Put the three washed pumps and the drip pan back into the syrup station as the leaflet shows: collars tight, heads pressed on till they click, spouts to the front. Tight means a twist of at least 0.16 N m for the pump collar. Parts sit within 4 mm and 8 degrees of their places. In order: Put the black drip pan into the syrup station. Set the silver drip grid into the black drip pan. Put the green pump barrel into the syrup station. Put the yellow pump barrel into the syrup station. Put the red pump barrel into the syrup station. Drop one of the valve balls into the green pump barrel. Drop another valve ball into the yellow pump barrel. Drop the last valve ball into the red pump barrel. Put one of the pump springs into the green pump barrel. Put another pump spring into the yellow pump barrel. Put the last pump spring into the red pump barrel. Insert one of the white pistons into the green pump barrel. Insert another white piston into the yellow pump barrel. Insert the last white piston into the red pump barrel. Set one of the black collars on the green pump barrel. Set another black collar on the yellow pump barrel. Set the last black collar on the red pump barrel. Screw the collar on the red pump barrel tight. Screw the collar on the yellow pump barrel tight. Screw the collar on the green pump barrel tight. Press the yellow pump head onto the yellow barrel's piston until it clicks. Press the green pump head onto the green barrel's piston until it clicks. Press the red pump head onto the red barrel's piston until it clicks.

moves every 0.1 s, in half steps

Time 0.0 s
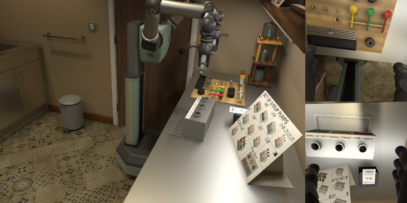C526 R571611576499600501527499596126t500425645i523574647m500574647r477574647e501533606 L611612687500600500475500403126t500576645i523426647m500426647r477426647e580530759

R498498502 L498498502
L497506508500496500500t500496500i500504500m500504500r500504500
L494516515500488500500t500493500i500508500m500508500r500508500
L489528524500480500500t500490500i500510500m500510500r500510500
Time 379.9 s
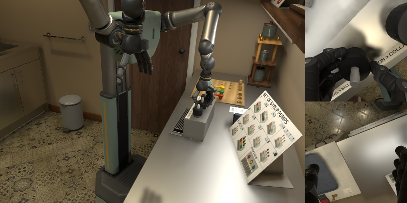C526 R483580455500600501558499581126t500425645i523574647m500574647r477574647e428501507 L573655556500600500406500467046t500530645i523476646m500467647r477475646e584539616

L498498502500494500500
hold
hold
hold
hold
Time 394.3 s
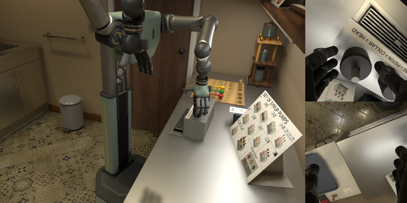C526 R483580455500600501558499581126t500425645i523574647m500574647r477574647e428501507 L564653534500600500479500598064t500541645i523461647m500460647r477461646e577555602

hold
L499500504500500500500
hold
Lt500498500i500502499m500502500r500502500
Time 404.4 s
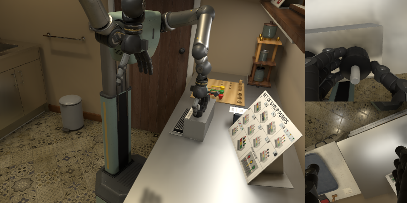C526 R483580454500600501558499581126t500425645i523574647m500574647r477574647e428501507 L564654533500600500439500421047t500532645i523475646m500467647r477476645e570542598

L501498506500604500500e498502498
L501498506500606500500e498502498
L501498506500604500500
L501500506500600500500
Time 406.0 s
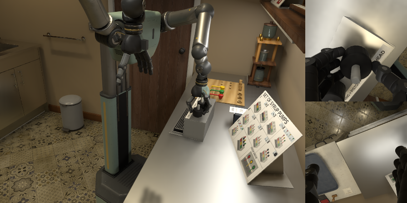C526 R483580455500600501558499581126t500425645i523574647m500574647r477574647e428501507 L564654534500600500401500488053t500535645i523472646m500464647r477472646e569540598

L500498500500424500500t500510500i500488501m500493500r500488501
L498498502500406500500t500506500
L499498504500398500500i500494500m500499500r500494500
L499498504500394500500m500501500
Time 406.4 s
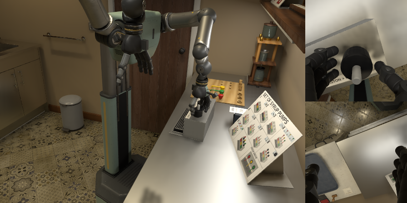C526 R483580455500600501558499581126t500425645i523574647m500574647r477574647e428501507 L564654534500600500432500427065t500542645i523461647m500459647r477462647e573545600

L498498502500394500500
L498498502500394500500
L498500502500394500500
L500500502500396500500
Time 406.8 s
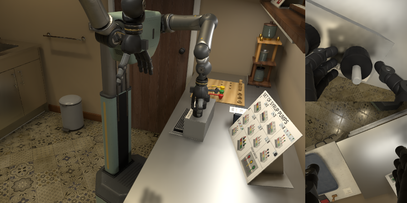C526 R483580455500600501558499581126t500425645i523574647m500574647r477574647e428501507 L564654534500600500505500400064t500541645i523461647m500460647r477461646e576553601

L501498504500398500500
L499498504500396500500e502514500
L499498504500394500500e497504496
L498498502500394500500e495500495
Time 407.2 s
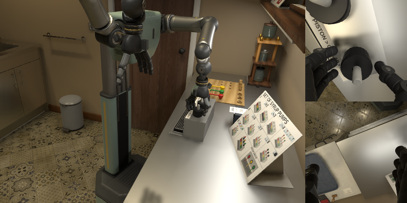C526 R483580455500600501558499581126t500425645i523574647m500574647r477574647e428501507 L564654534500600499575500433064t500541645i523461647m500460647r477461646e578556602

L498498502500396500500e493498493
L500498502502396500500e495502495
L501498504500398500500e495500495
L499498504500396500500
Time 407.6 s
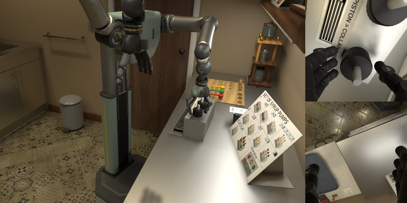C526 R483580455500600501558499581126t500425645i523574647m500574647r477574647e428501507 L564654534500600500600500506064t500541645i523461647m500460647r477461646e577556602

L499498504500396500500e497506496
L501500504500394500500e495500495
L500498502500394500500e498496498
L498498502500394500500e495500495
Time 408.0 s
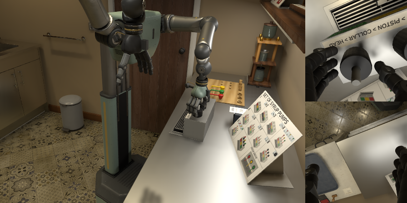C526 R483580455500600501558499581126t500425645i523574647m500574647r477574647e428501507 L564654534500600500566500575064t500541645i523461647m500460647r477461646e577556602

L499498504500394500500e495502495
L499498504500394500500e500502500
L501498504500396500500e497506496
L500496502500402500500e498496498
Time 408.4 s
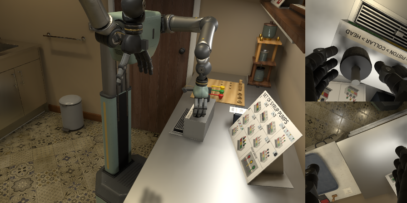C526 R483579455500600501558499581126t500425645i523574647m500574647r477574647e428501507 L564654534500600500493500600064t500541645i523461647m500460647r477461646e577556602

L499498504500440500500
L499500504500480500500
hold
hold
Lt500498500i500502500m500502500r500502500
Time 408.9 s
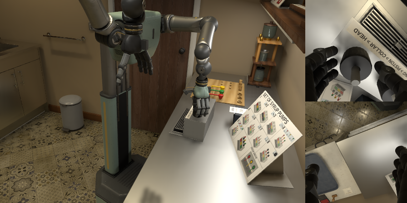C526 R483580455500600501558499581126t500425645i523574647m500574647r477574647e428501507 L564654534500600500476500597064t500541645i523461647m500460647r477461646e577556602

L499498504500502500500t500495500i500505500m500505500r500505500
L499498504500506500500t500491500i500509500m500508500r500509500
L498498502498512500500t500489500i500511500m500511500r500511500
L498498502498528500500t500499500i500501500m500501500r500501500e493486495
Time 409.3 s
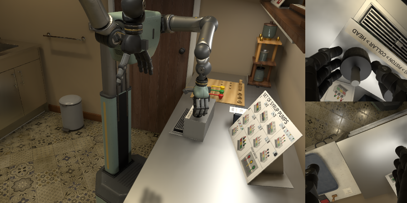C526 R483580455500600501558499581126t500425645i523574647m500574647r477574647e428501507 L564654534500600500483500598049t500534645i523470647m500467647r477470647e577556602

L501498504500548500500t500495499i500502499m500503499r500502500
L501498504500576500500t500490497i500504498m500505498r500503499
L499498504500598500500t500482495i500509498m500510498r500509498
L498498502500608500500t500484496m500510498
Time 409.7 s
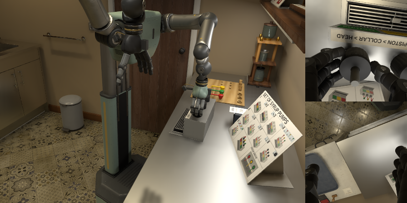C526 R483580455500600501558499581126t500425645i523574647m500574647r477574647e428501507 L564655534500600500542500591047t500531644i523474645m500467646r477474645e576551601

L498498502498608500500i500506499m500512498r500506499e480468489
L498498502498608500500t500484497i500504500m500514498
L498498502500608500500
L496498503500608500500
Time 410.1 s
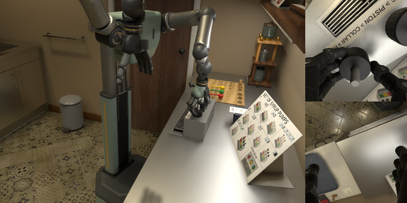C526 R483580455500600501558499581126t500425645i523574647m500574647r477574647e428501507 L564655534500600500595500531046t500531645i523476646m500467647r477475645e572544599

L496498503500610500500t500484496e487488492
L496498503500612500500e493498495
L497498504498608500500e497502496
L497498504498608500500e500502498
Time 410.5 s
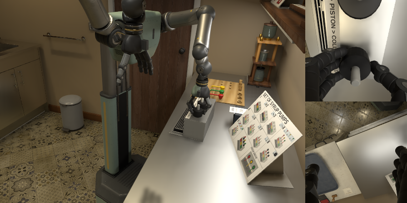C526 R484580454500600501558499581126t500425645i523574647m500574647r477574647e428501507 L564655534500600499587499451046t500531645i523476646m500467647r477475645e570542599

L497498504500608500500e497504496
L495498505500608500500e500506498
L497498506500608500500e500506498
L497500506500608500500e497504496
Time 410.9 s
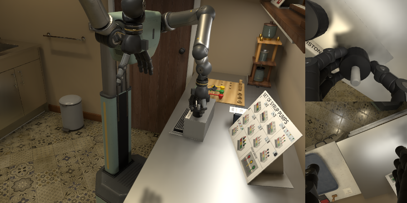C526 R483580454500600501558499581126t500425645i523574647m500574647r477574647e428501507 L564655533500600500523500403046t500531645i523476646m500467647r477475645e570542599

L497498506500608500500e497502496
L497498508500608500500e500504498
L499500508500606500500e500506498
L499498508500584500500e500506498
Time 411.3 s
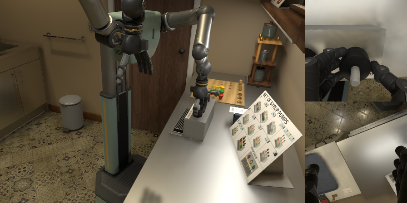C526 R483580454500600501558499581126t500425645i523574647m500574647r477574647e428501507 L564655533500600500448500415046t500531645i523476646m500467647r477475645e570542598

L499498508500560500500e497502496
L499498508500548500500e502508498
L499498508500544500500e502508498
L501498508500546500500
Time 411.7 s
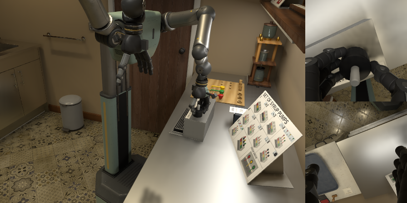C526 R483580454500600501558499581126t500425645i523574647m500574647r477574647e428501507 L564655533500600500420500440046t500531645i523476646m500467647r477475645e571542599

L501498508500546500500e497502496
L501498508500546500500e502510498
L501498508500544500500
L501498508500532500500
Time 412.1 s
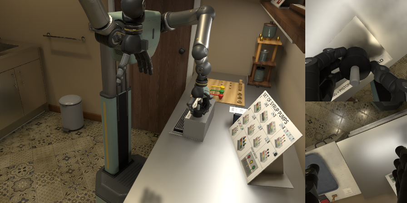C526 R483580455500600501558499581126t500425645i523574647m500574647r477574647e428501507 L563655533500600500405500469046t500531645i523476646m500467647r477475645e570542599

L501498504500496500500
Li500504499
hold
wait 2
Lt500487497m500512498
